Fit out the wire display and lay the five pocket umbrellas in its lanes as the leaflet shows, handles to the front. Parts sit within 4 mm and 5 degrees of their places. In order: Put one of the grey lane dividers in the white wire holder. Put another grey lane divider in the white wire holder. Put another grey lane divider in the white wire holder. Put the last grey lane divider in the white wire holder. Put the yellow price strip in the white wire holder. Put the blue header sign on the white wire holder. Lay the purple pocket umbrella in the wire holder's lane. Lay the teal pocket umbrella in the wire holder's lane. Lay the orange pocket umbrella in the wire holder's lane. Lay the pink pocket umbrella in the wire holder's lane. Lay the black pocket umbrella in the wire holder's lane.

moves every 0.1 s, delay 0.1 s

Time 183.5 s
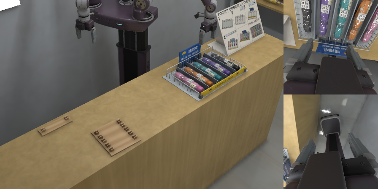C539 R416773709500600501411499546094e416660751 L595783722500600500422500437094e551675733

L474492493
L486496496
hold
L500499501500500500500
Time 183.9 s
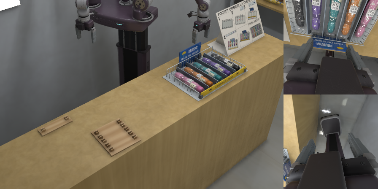C539 R416773709500600501411499546094e416660751 L586780719500600500422500437094e544669732

L500499501
L498499501
hold
hold
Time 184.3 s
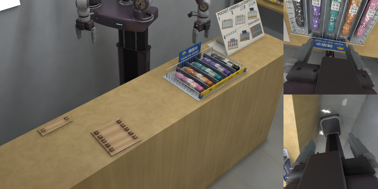C539 R416772709500600501411499546094e416660751 L586780719500600500422500437094e544669732

hold
hold
hold
hold
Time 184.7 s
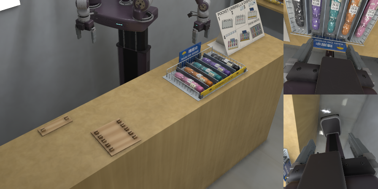C539 R416773709500600501411499546094e416660751 L586780719500600500422500437094e544669732

hold
hold
hold
hold
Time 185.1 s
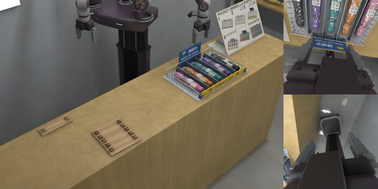C539 R416773709500600501411499546094e416660751 L586780719500600500422500437094e544669732

done
